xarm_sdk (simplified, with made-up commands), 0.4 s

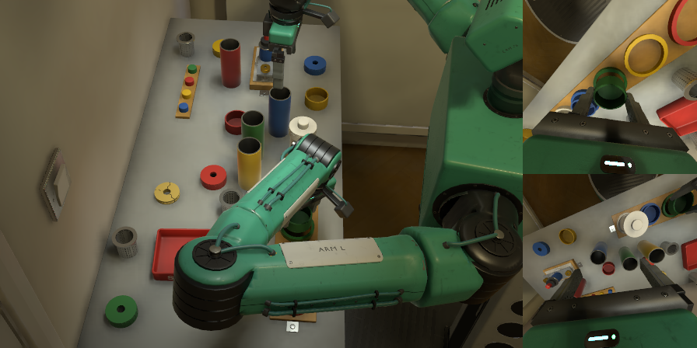R 464 -190 243, 0 0 -100, 0 100 0, 110. L 374 53 62, 13 -11 -99, 68 74 0, 59. Camera 267 815 1085, 15 -63 -76, -97 -24 1
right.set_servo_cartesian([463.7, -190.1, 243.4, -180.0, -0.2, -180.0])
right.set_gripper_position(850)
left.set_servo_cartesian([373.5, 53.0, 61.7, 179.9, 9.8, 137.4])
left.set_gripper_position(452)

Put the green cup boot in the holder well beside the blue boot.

right.set_servo_cartesian([463.7, -190.1, 243.4, -180.0, -0.1, -180.0])
left.set_servo_cartesian([373.2, 52.8, 40.6, 179.9, 9.7, 137.4])
left.set_gripper_position(406)
